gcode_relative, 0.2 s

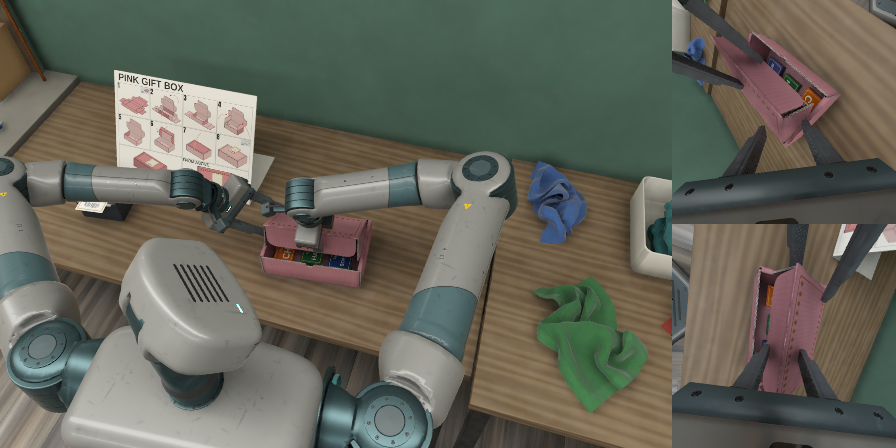R 591 -13 916, 37 0 -93, 93 1 37, 53. L 624 120 905, 40 -50 -77, -57 53 -63, 66. Base. Camera -170 -242 1972, 60 15 -79, 20 -98 -3

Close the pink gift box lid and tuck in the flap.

T1 G91 G1 X-1.0 Y0.4 Z-2.8 A-0.1 B-1.8 C0.0 S51.7
